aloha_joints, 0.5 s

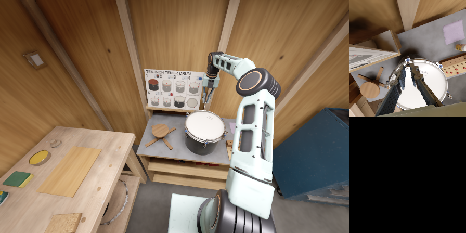R joints 18 58 42 52 -36 80 -160, 684 -6 299, 0 0 -100, -8 -100 0, 15. Torso joints 430. Base. Camera 1 144 808, 70 7 -71, 11 -99 0
[0.311, 1.015, 0.738, 0.915, -0.625, 1.395, -2.797, 0.11, 0.430, 0.000, 0.000, 0.000]

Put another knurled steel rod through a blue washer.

[0.320, 1.030, 0.729, 0.954, -0.631, 1.346, -2.785, 0.06, 0.430, 0.000, 0.000, 0.000]
